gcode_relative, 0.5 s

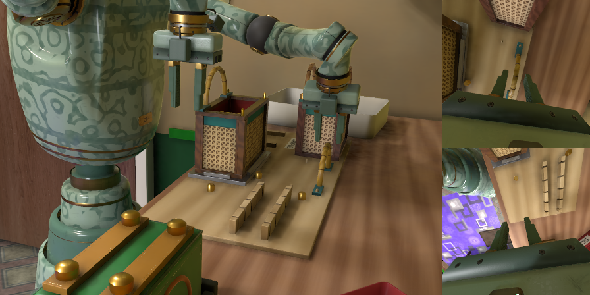R 366 -210 211, -1 0 -100, 100 6 -1, 34. L 576 64 105, -2 28 -96, 100 6 0, 34. Base. Camera 753 -988 406, -36 88 -31, 92 39 3

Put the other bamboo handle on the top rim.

T2 G91 G1 X0.7 Y-0.2 Z-18.4 A-0.1 B-0.3 C0.0 S33.9
